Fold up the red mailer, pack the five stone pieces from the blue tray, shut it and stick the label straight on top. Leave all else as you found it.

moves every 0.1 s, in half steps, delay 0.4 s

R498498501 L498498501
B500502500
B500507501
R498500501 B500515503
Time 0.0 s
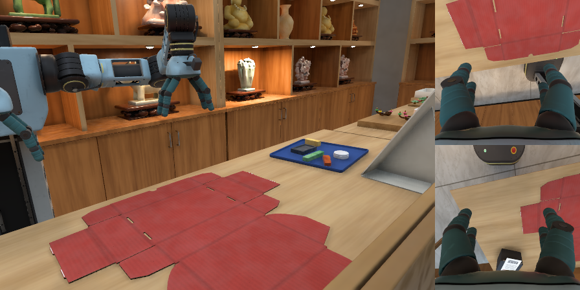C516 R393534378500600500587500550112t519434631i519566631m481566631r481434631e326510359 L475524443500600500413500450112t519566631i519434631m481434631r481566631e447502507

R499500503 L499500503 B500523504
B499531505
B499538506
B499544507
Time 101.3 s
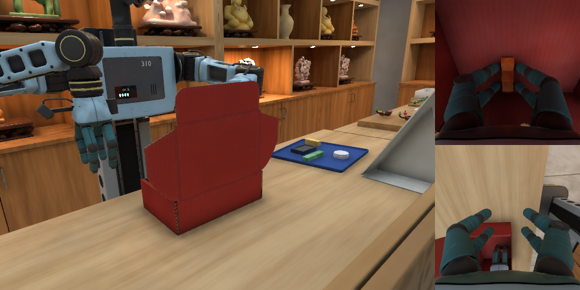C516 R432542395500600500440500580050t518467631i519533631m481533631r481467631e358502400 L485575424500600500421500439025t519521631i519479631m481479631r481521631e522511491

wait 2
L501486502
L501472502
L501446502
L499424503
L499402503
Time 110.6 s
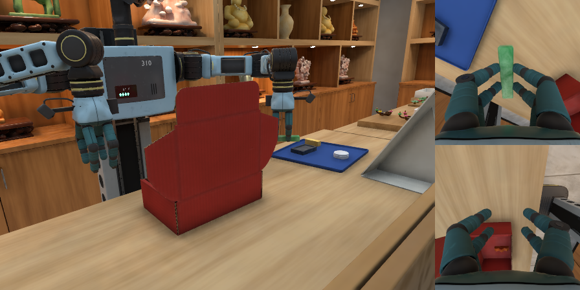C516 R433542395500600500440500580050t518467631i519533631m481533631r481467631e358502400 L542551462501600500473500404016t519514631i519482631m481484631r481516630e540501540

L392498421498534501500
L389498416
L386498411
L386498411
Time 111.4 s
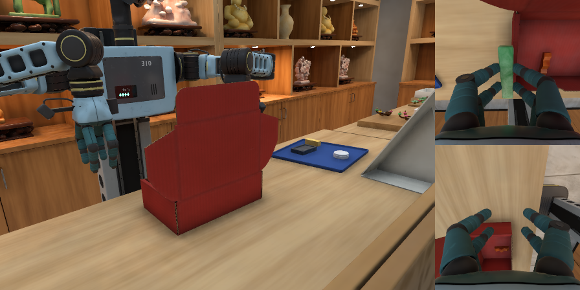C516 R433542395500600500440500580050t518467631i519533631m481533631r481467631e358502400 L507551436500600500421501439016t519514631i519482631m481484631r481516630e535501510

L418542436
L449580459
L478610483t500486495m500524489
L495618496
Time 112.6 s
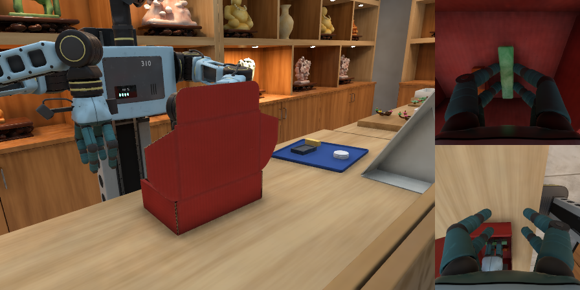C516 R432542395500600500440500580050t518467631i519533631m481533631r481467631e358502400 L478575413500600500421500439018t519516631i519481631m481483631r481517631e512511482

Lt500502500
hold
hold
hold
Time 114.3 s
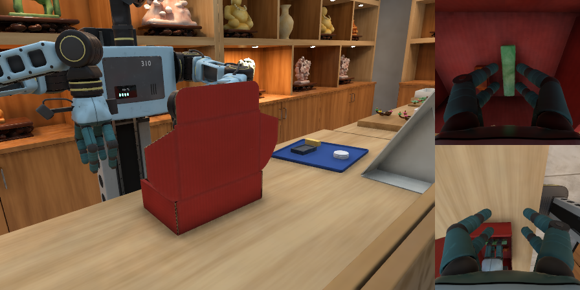C516 R432542395500600500440500580050t518467631i519533631m481533631r481467631e358502400 L479572414500600500421500439028t519522631i519478631m481478631r481522631e513511482

L570456560
L600482581
L610490589
L612494593
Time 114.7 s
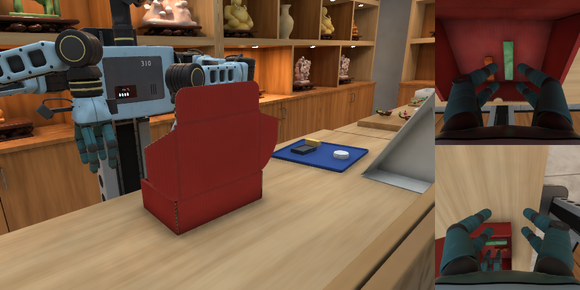C516 R432542394500600500440500580050t518467631i519533631m481533631r481467631e358502400 L480555415500600499421500439038t519527631i519473631m481474631r481527631e515502484

L609494592t500501500
L610494594
L610494594
L613496590503498501500
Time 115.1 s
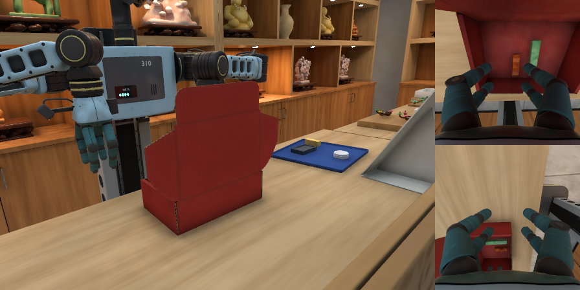C516 R433542395500600500440500580050t518467631i519533631m481533631r481467631e358502400 L497552429500600499421499439051t519533631i519466631m481466631r481534631e529502499

L615498586503490501500
L619500581503466501500
L622500575502440499500e511492582
L625502568502420499500
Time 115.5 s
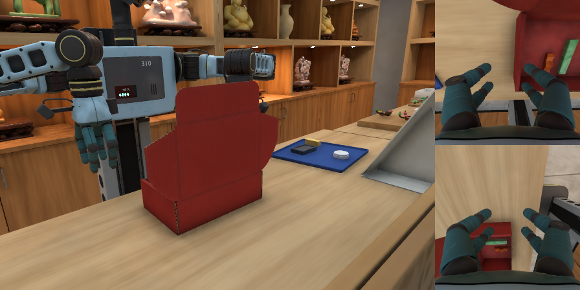C516 R432542395500600500440500580050t518467631i519533631m481533631r481467631e358502400 L516551444500600499421499439052t519534631i519466631m481466631r481534631e537502518

L627502564502412499500
L626502563502410499500
L628502562502410499500
L628502562501410497500
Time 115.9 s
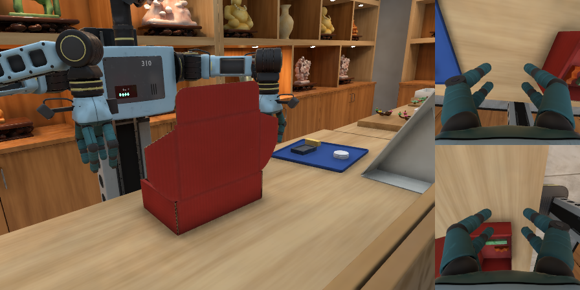C516 R433542395500600500440500580050t518467631i519533631m481533631r481467631e358502400 L534551455500600499436499423052t519534631i519466631m481466631r481534631e540501530

L628502562501412497500
L626502563501412497500
L626502563501412497500
L625506561501414497500
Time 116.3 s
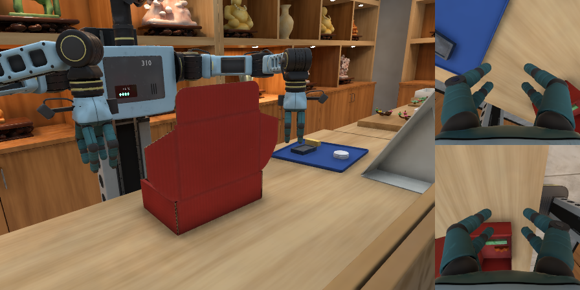C516 R433542395500600500440500580050t518467631i519533631m481533631r481467631e358502400 L558552467499600500490500400052t519534631i519466631m481466631r481534631e540501541

L624510559501422497500
L618522556501446497500
L604530550501472497500
L571532534
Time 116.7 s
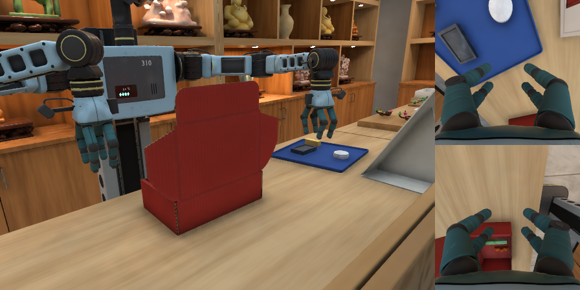C516 R433542395500600500440500580050t518467631i519533631m481533631r481467631e358502400 L580552477499600500541500409052t519534631i519466631m481466631r481534631e540501542

L535526518
L510514505
L501506502
hold
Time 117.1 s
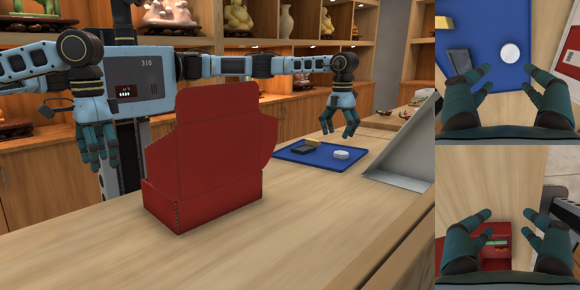C516 R433542395500600500440500580050t518467631i519533631m481533631r481467631e358502400 L598557485499600500561501421052t519534631i519466631m481466631r481534631e540502535

hold
hold
hold
hold
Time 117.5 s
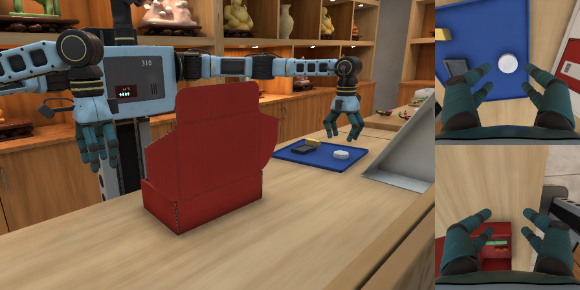C516 R433542395500600500440500580050t518467631i519533631m481533631r481467631e358502400 L600559486500600500561500421052t519534631i519466631m481466631r481534631e540503534

L494498499
hold
L494498499
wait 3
L498528501
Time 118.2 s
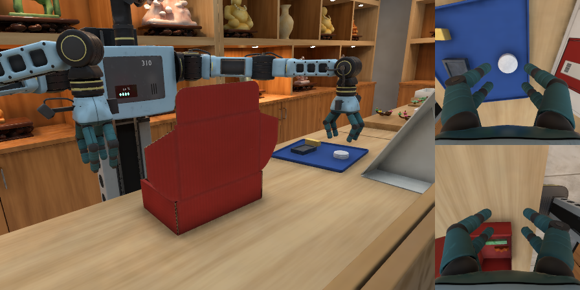C516 R433542395500600500440500580050t518467631i519533631m481533631r481467631e358502400 L600559486500600500561500421052t519534631i519466631m481466631r481534631e540503534

L501558502
L501574502
L501568502
L498548501
L498530501
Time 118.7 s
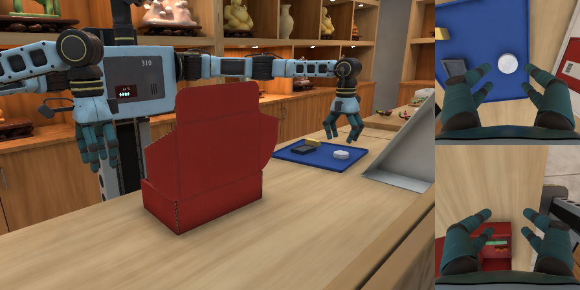C516 R433542395500600500440500580050t518467631i519533631m481533631r481467631e358502400 L600563486500600500561500421052t519534631i519466631m481466631r481534631e540504534

L497514502
hold
hold
Lt500495500i500505500m500505500r500495500
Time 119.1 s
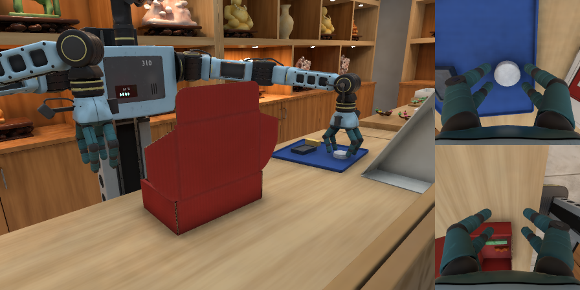C516 R433542395500600500440500580050t518467631i519533631m481533631r481467631e358502400 L600572486500600500561500421052t519534631i519466631m481466631r481534631e539508532

L498498501
Lt500495500i500505500m500505500r500495500
Lt500495500i500505500m500505500r500495500
Lt500494500i500505500m500505500r500495500
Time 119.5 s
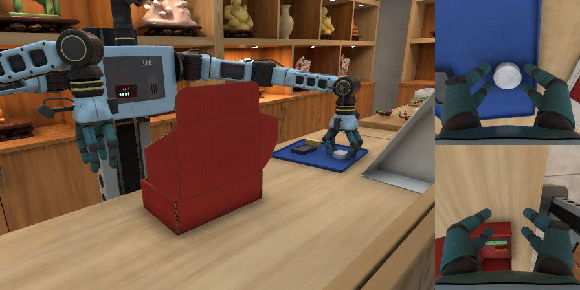C516 R433542395500600500440500580050t518467631i519533631m481533631r481467631e358502400 L600574486500600500561500421050t519533631i519467631m481467631r481533631e539508532

Lt500494500i500505500m500506500r500495500
Lt500494500i500505500m500506500r500495500
Lt500494500i500505500m500506500r500495500
Lt500499500i500506500m500501500r500495500
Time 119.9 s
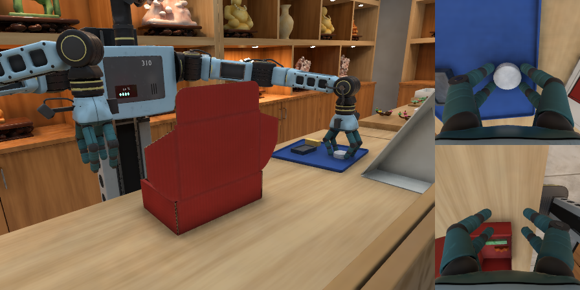C516 R433542395500600500440500580050t518467631i519533631m481533631r481467631e358502400 L600574486500600500561500421039t519527631i519472631m481472631r481528631e539508532

Lt500496498i500505498m500506498r500496499
Lt500490496i500514495m500515495r500487496
Lt500485494i500521492m500523491r500479492
L497496502t500484494i500523491m500524490r500477491
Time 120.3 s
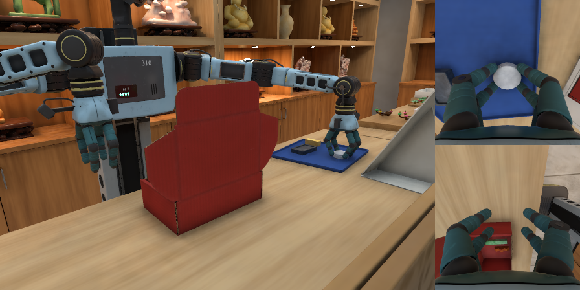C516 R433542395500600500440500580050t518467631i519533631m481533631r481467631e358502400 L600574486500600500561500421029t519522632i519477632m481476632r481523631e539508532

L497484502t500485495
L497466502m500523491r500479492
L497438499
L497418499
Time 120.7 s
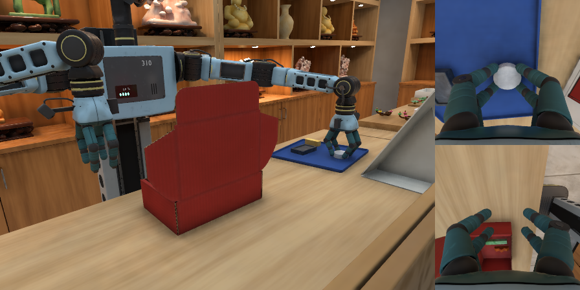C516 R433542395500600500440500580050t518467631i519533631m481533631r481467631e358502400 L600574486500600500561500421025t519520630i519479631m481478631r481521631e539508532

L496412500
L497424502
L497450502
hold
